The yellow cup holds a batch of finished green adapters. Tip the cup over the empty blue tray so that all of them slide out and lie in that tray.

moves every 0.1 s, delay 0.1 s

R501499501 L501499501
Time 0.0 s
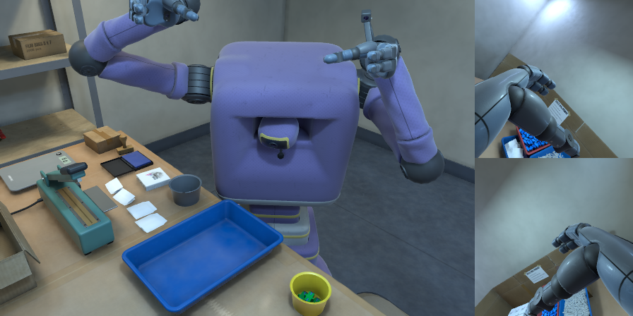C530 R465534436543512410411488456083t517489604i526592607m507592607e404569494 L546547411413503451452519586083t517511604i526408607m507408607e607618447

Lt500502499i500498499m500498499
Lt500508497i500492496m500492496
R501498502 Lt499513492i500485491m500485491
Lt499516489i500484488m500484489
Lt499513489i500487489m500490492
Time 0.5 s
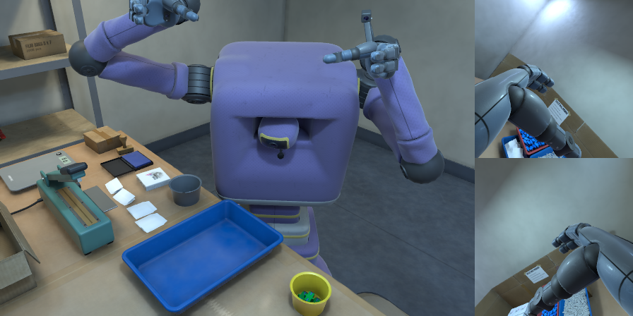C530 R465534436543512410411488456083t517489604i526592607m507592607e404569494 L546547411413503451452519586083t516521599i526397601m507397601e607618447

Lm500492494
Lm500496497
Lt501501498
hold
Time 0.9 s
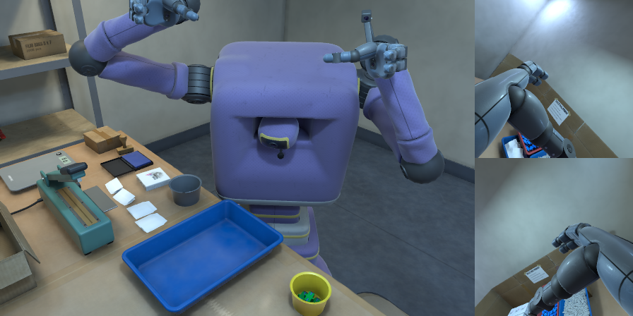C530 R465534436543512410411488456083t517489604i526592607m507592607e404569494 L546547411413503451452519586083t516530591i526388592m507388592e607618447

L501504501500500499500
L501512500501501498500
L502524499503501496500
L504535498505502494500
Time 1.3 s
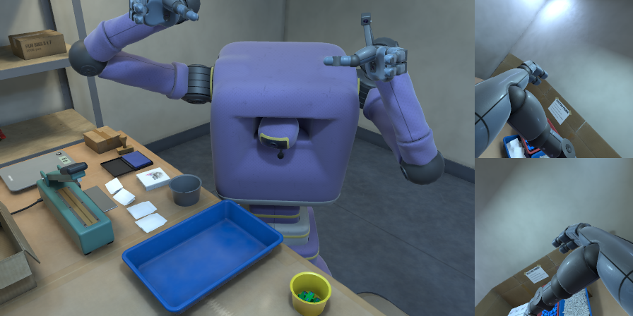C530 R465534436543512410411488456083t517489604i526592607m507592607e404569494 L546550410413505451453519586083t517530590i526387592m507387592e608622448

L506543497506502493500
L507548496506503492500e522528517
L507550497506503491500e524527520
L507550498506503491500e523525521
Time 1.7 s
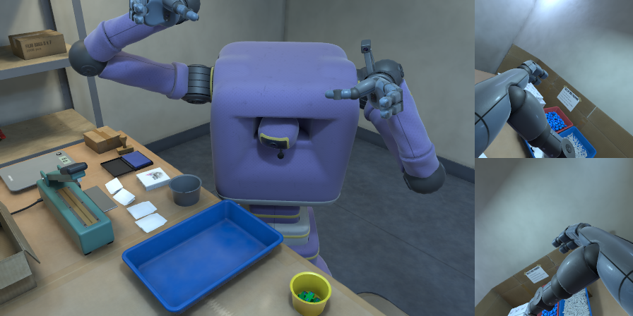C530 R465534436543512410411488456083t517489604i526592607m507592607e404569494 L548570408413519455458517589083t517531590i526387592m507387592e617633455

L507550498506502492500e522524522
L508551497506502492500
L508550497506503492500
L507550497506503492500
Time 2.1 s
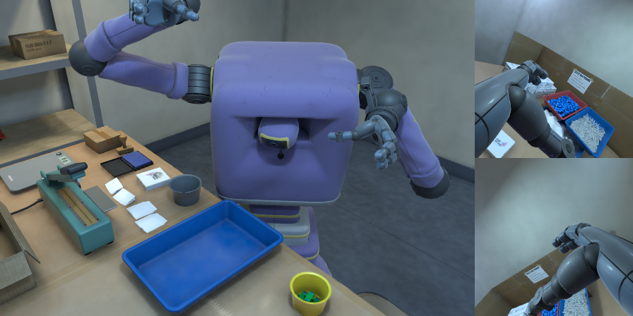C530 R465534436543512410411488456083t517489604i526592607m507592607e404569494 L551593407414533460463514592083t517531590i526387592m507387592e626643465

L507550497506502491500
L506550497506502491500
L505551497506503492500e514509519
L503551497506503492500e512507516
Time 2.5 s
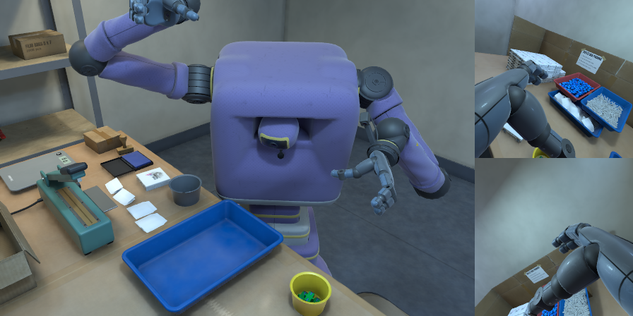C530 R465534436543512410411488456083t517489604i526592607m507592607e404569494 L554616405418547467468510594083t517531590i526387592m507387592e632649474

L502551497506503491500
L500551496507502491500
L498548496507502491500
L495544496506503491500
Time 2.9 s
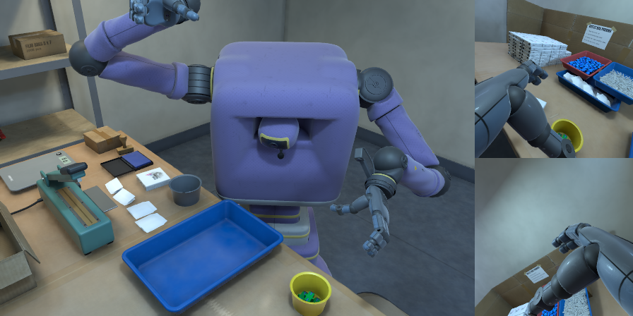C530 R465534436543512410411488456083t517489604i526592607m507592607e404569494 L555639403424560476472504596083t517531590i526387592m507387592e633652479

L495534497505502493500
L496524498503501495500
L498513500502501497500
L499504501
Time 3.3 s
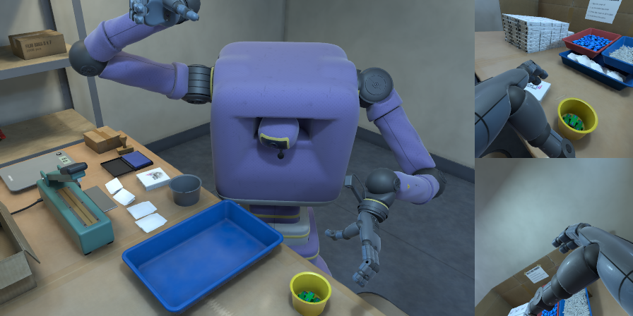C530 R465534436543512410411488456083t517489604i526592607m507592607e404569494 L553653402430569482475500597083t517531590i526387592m507387592e632654479

hold
hold
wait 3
L500497501
hold
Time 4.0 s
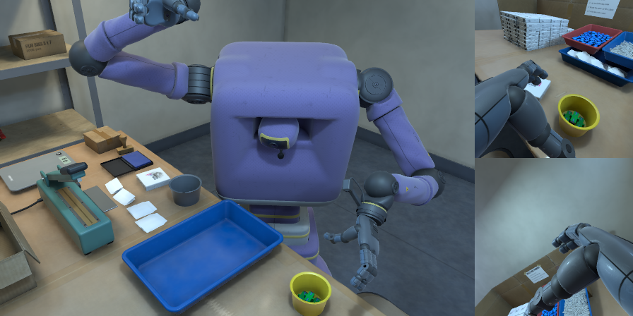C530 R465534436543512410411488456083t517489604i526592607m507592607e404569494 L553653402430569483476500597083t517531590i526387592m507387592e631654479

L501497501
hold
hold
L496505498
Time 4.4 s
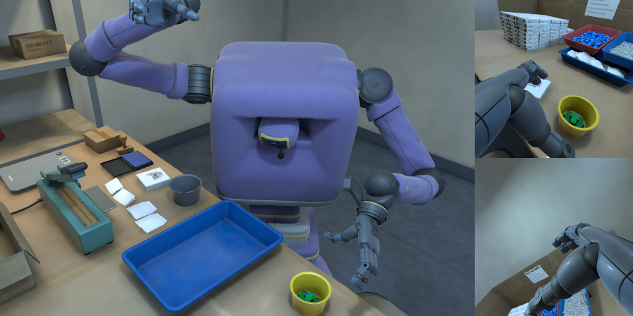C530 R465534436543512410411488456083t517489604i526592607m507592607e404569494 L553653402430569483476500597083t517531590i526387592m507387592e631653479

L492511494t500498503i500505504m500505504e492502497
L486519491t500496504e486505496
L482523489499499500500t500493507i500510508m500510508e481508496
L478525491t500491507i500505504m500505504
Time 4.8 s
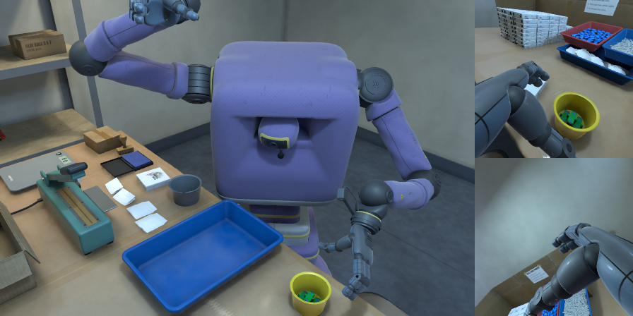C530 R465534436543512410411488456083t517489604i526592607m507592607e404569494 L547661398430569482475500597083t517527594i526393597m507393597e626656478

L479522493t500498502i500501501m500500499
L483517495t500503498i500504503m500504503
L488511497t500498502i500512507m500512507
L494505499t500491505
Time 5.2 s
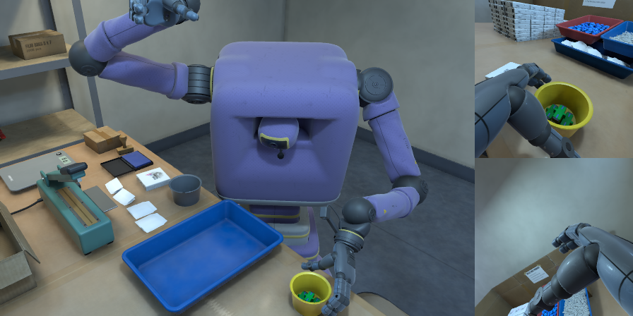C530 R465534436543512410411488456083t517489604i526592607m507592607e404569494 L540669395430569482475501597083t517525597i526400602m507400602e619659477

Lt500490506i500512505m500512505
Lt500492504i500511502m500511502
Lt500493503i500510501m500510501
Lt500491503i500513500m500513500
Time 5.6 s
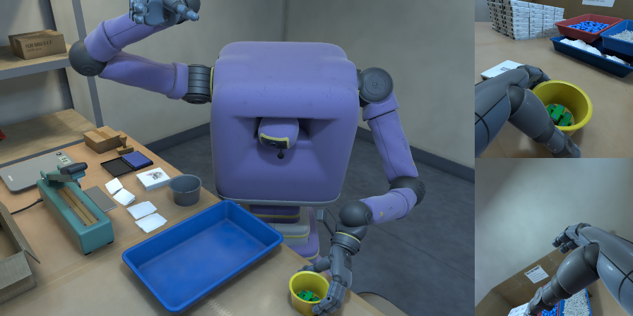C530 R465534436543512410411488456083t517489604i526592607m507592607e404569494 L539669395430569482475501597083t516514603i526414606m507414606e618659477

Lt500497501i500501500m500500501
Lt501495502i500501501m500499501
Lt501492502i500503501m500500501
Li500506500
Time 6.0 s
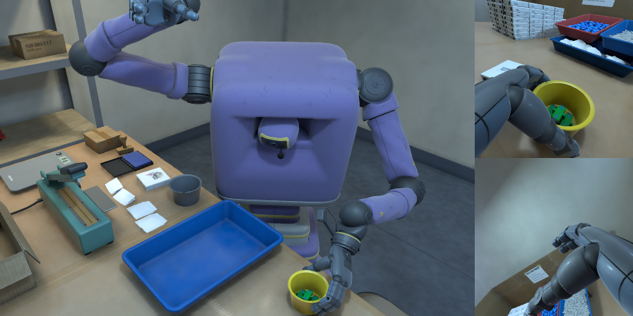C530 R465534436543512410411488456083t517489604i526592607m507592607e404569494 L539669395430569482475501597077t517508605i526416607m507416607e618659477

Lt500492502i500511499m500506499
L500497501t500492502i500511499m500506499
L500490501t500492502i500511499m500506499
L499479501t500491502i500509500m500505500
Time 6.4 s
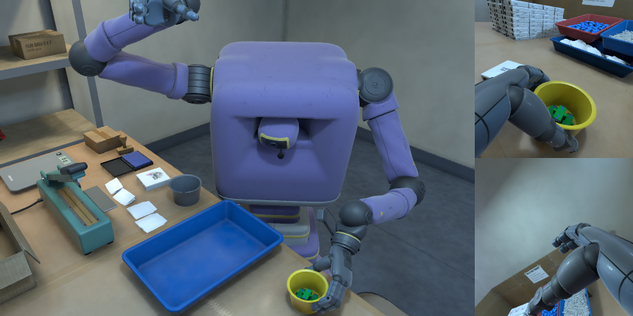C530 R465534436543512410411488456083t517489604i526592607m507592607e404569494 L539668395430569482475501597072t516506605i526419606m507419606e618659477

L496467502500502500500
L490458503500505500500
L479458505500510500500
L468464507500515500500e487479474
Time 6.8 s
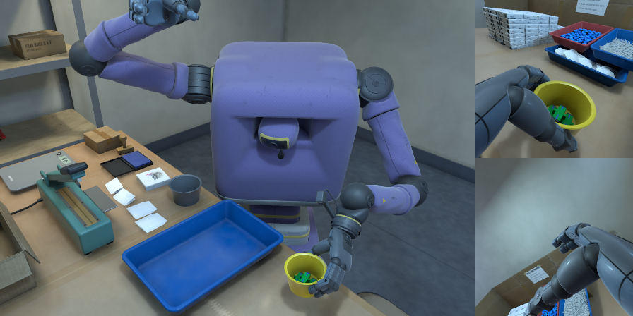C530 R465534436543512410411488456083t517489604i526592607m507592607e404569494 L534653396429569487482500598071t516505606i526419606m507419606e616654470

L458473508500518500500
L453481509499518500500
L454489510496517498500
L459493509492516495500
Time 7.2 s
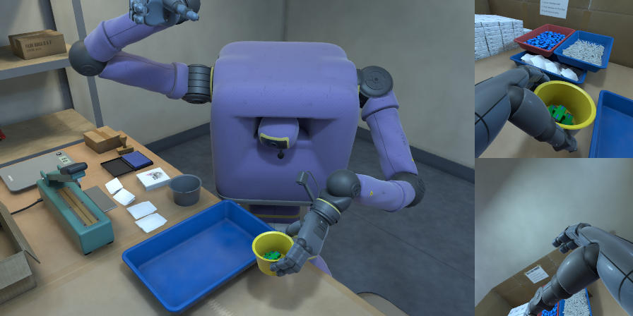C530 R465534436543512410411489456083t517489604i526592607m507592607e404569494 L515644400429570504508503600071t516505606i526419606m507419606e606647461

L465496508490514493500
L469497507488513492500
L471498506488512492500
L472499506488512492500
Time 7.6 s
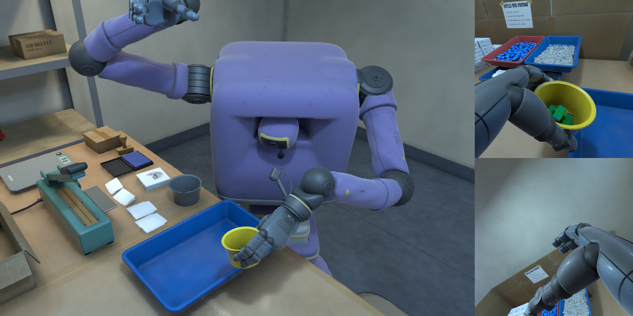C530 R465534436543512410411488456083t517489604i526592607m507592607e404569494 L501644403439579506529516594071t516505606i526419606m507419606e597642456

L473500506488512491500
L474500505488511490500t501493502e480484491
L476501505489509491500e481485492
L479502504489507492500
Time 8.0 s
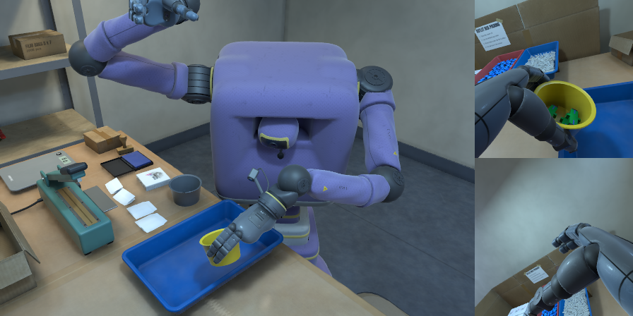C530 R465534436543512410411489456083t517489604i526592607m507592607e404569494 L489645404451587500547526584073t516507605i526418607m507418607e589636453

L484502503491505494500
L489501503494503496500
L495501502497501498500
hold
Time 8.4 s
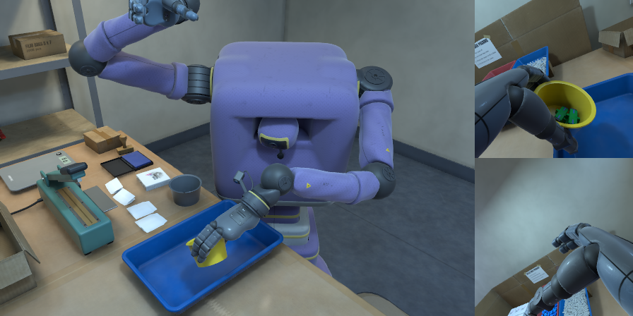C530 R465534436543512410411489456083t517489604i526592607m507592607e404569494 L484647405458590494553530579073t516507605i526418607m507418607e584634452

L501498501
hold
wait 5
L500499502497501499500
L497500503494501497500
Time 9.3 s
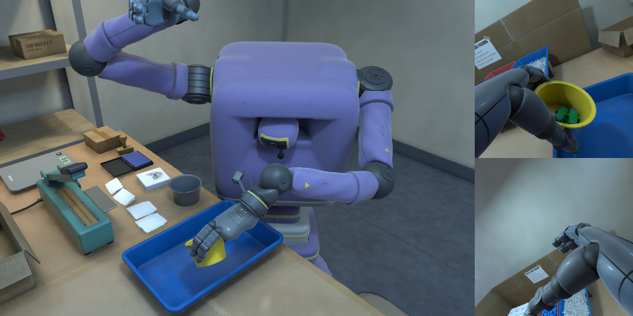C530 R465534436543512410411489456083t517489604i526592607m507592607e404569494 L484647405458590493554531579073t516507605i526418607m507418607e584634453

L493501504491502495500e495491497
L491501504488504493500e495484494
L491501504486505492500e495482493
L491502505485505491500e493482493
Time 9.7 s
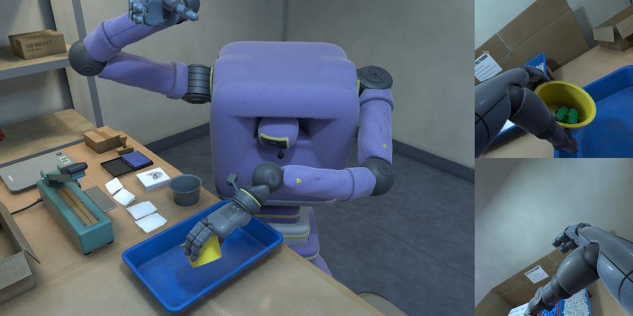C530 R465534436543512410411489456083t517489604i526592607m507592607e404569494 L480648406466592479561538570073t516507605i526418607m507418607e582629451

L491502505485504491500e492482494
L492501504484504491500e491483496
L493501504484505491500e491488498
L494501504485505491500e491493500
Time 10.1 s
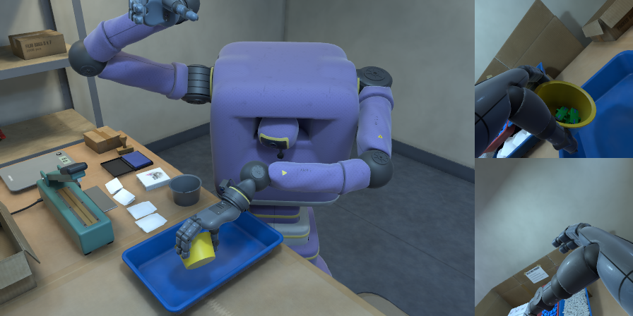C530 R465534436543512410411488456083t517489604i526592607m507592607e404569494 L477649407477589460570544556073t516507605i526418607m507418607e579622449

L495501504485505491500e492496501
L496500503484504491500
L497501504484505491500
L498501503485505492500
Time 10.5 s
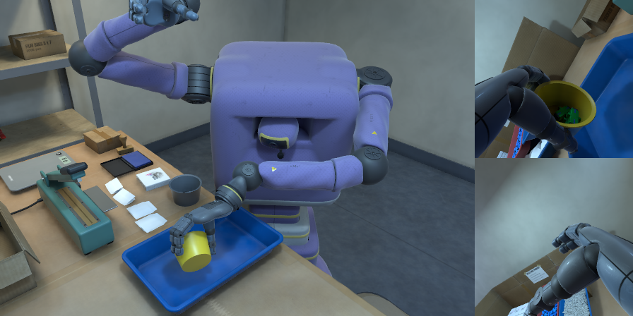C530 R465534436543512410411489456083t517489604i526592607m507592607e404569494 L475649407485580442580544541073t516507606i526418607m507418607e575621449

L499500503485505492500
L499500503484504491500
L500500503484504491500e496506503
L500499502484505491500e498512504
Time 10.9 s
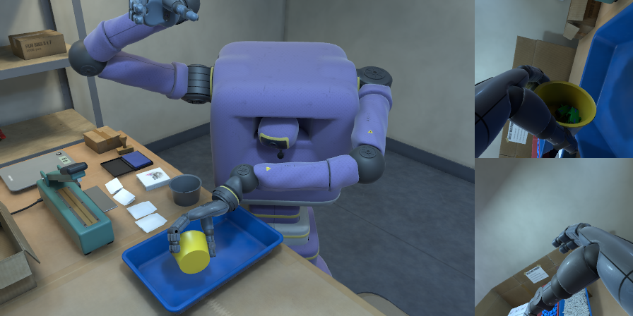C530 R465534436543512410411489456083t517489604i526592607m507592607e404569494 L474650407490566426588541525073t516507606i526418607m507418607e574621450

L501500502485505491500e500514504
L501500502485504492500e500513504
L501500502485504492500e500511505
L501500502486504492500
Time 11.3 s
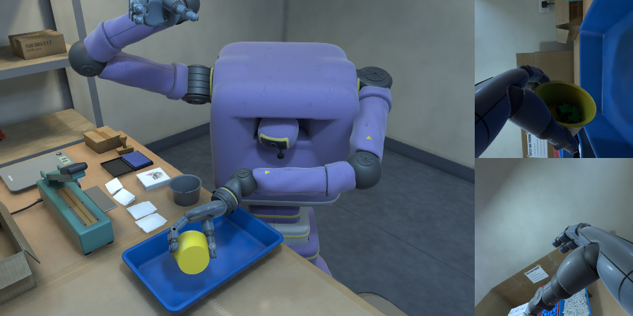C530 R465534436543512410411489456083t517489604i526592607m507592607e404569494 L474650407493549413594533511073t516506606i526418607m507418607e574627451

L501500502486504492500e500507503
L501500501487504493500e501511504
L501500501488504494500e502513505
L502499501489503494500e502511505
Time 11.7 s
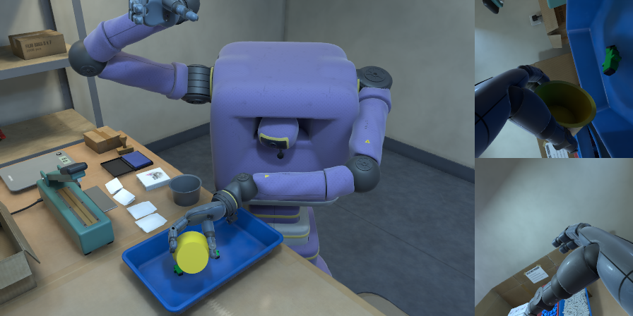C530 R465534436543512410411489456083t517489604i526592607m507592607e404569494 L474650407492532406597523500073t516506606i526418607m507418607e574630453

L501499501491502495500
L501499501493502496500
hold
hold
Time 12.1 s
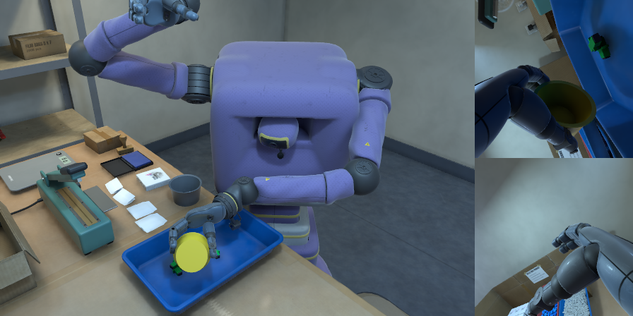C530 R465534436543512410411489456083t517489604i526592607m507592607e404569494 L474650407491523403598517495073t516506606i526418607m507418607e575632454

hold
L501498501502499503500
L502497501505497505500
L503495500507495508500
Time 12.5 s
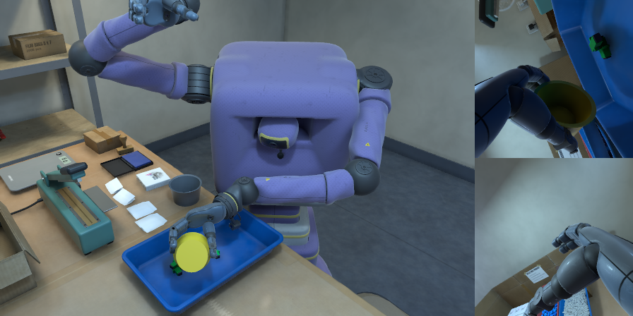C530 R465534436543512410411489456083t517489604i526592607m507592607e404569494 L474650407492526404598520498073t516506606i526418607m507418607e575633454

L505493500509494511500
L507493500511494513500
L510493499512493513500
L513493499512493513500e507500498
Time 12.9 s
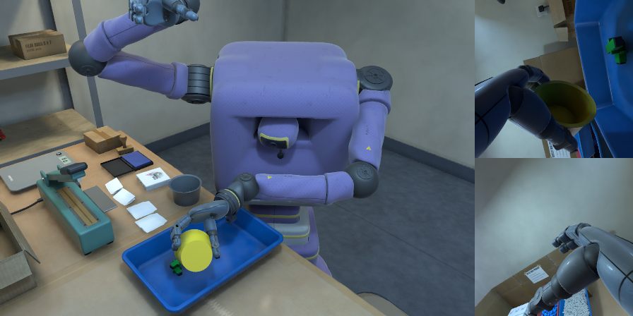C530 R465534436543512410411489456083t517489604i526592607m507592607e404569494 L477648407495540408592537511073t516506606i526418607m507418607e576636456

L515494498512493513500e509495495
L516494498512493513500e511493493
L517494498512493514500e512497495
L519494497512493514500
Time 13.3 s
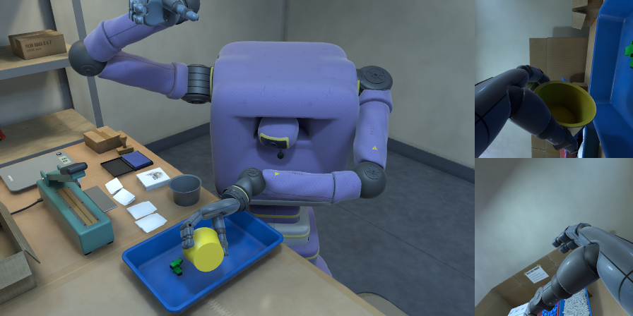C530 R465535436543512410411489456083t517489604i526592607m507592607e404569494 L483647406494555416581551528073t516506606i526418607m507418607e581634453

L521494497512492513500
L522494497512492513500
L522494496512493513500
L523496496512493513500
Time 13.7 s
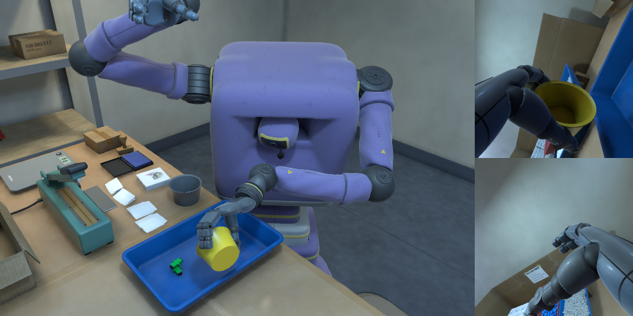C530 R465534436543512410411488456083t517489604i526592607m507592607e404569494 L492645405490568427566559546072t516506606i526418607m507418607e587639455

L524496497512493513500e517507503
L525496496512493514500e517507503
L525496496512493514500e517508505
L525498496512493513500e516509506
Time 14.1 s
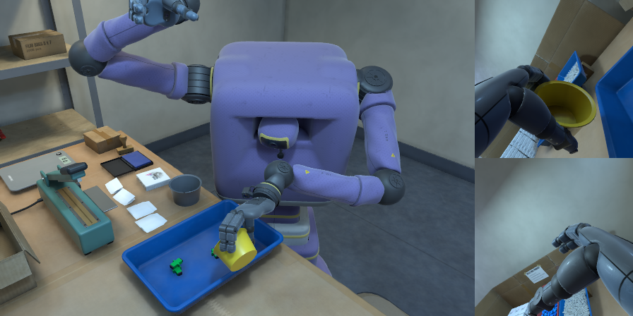C530 R465534436543512410411489456083t517489604i526592607m507592607e404569494 L502644403482577439548561563072t516506606i526418607m507418607e595642456

L525498495512492513500e516508506
L525499495512492513500
L525499496512493513500
L525499495512493513500e513512511
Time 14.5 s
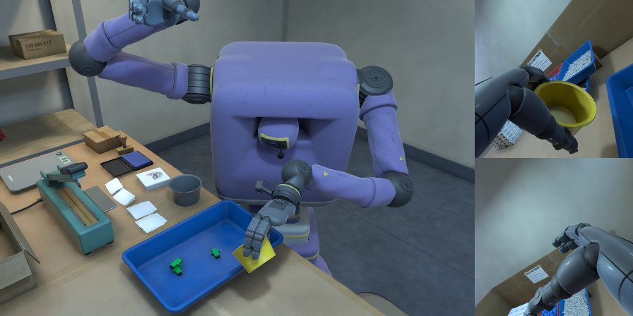C530 R465534436543512410411489456083t517489604i526592607m507592607e404569494 L512645401473583451529556578072t516506606i526418607m507418607e602646459

L524500495512493514500
L523502496512493514500
R501499501 L523503496512493513500
L523504495512492513500
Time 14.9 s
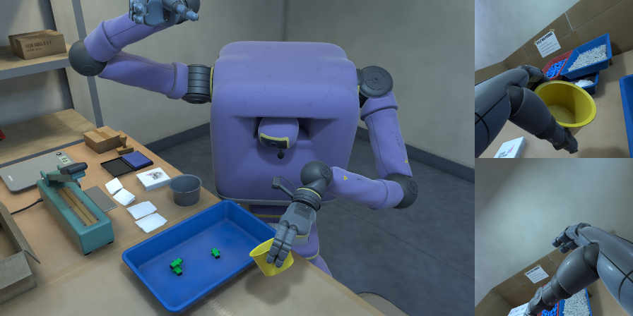C530 R465534436543512410411488456083t517489604i526592607m507592607e404569494 L522646399460584463510544589072t516506606i526418607m507418607e607650464

L521504495512492513500
L520505496512493513500
L518506497511493514500
L517508497511493514500
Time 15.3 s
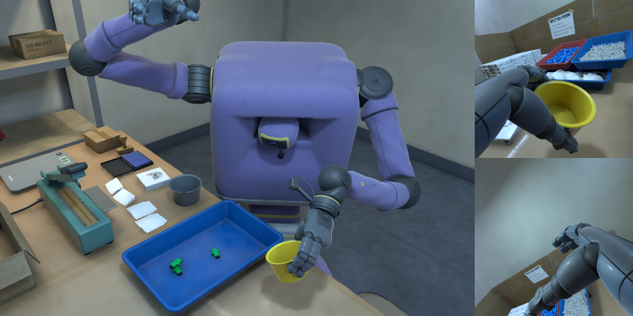C530 R465534436543512410411488456083t517489604i526592607m507592607e404569494 L530649397447580472492528596072t516506606i526418607m507418607e610654468

L516510497512493513500
L516513497512493513500e507506509
L516517497512493513500
L515525498509494510500
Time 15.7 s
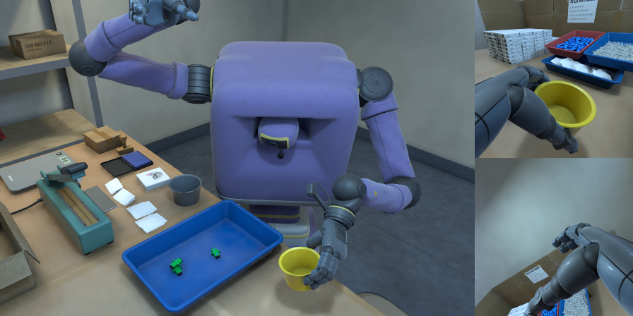C530 R465534436543512410411488456083t517489604i526592607m507592607e404569494 L536655396434572480479508597072t516506606i526418607m507418607e613657473

L512531498506496507500
L507528500
L503520500501500501500
L501514501
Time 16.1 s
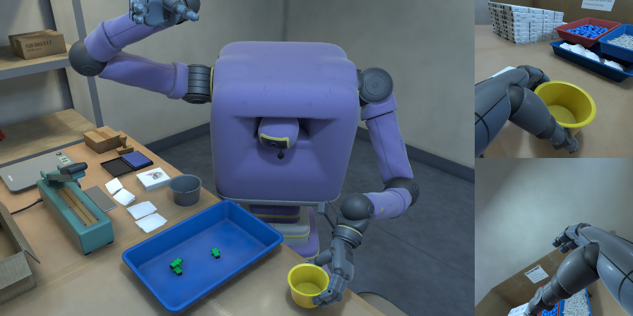C530 R465534436543512410411488456083t517489604i526592607m507592607e404569494 L539666395430569482475501597072t516506606i526418607m507418607e615661479

L500510501t501494501i500507500m500504500
L500505501t500498500i500502500m500501500
L500502501t500501500i500499500m500499500
Lt500504499i500496500m500496500
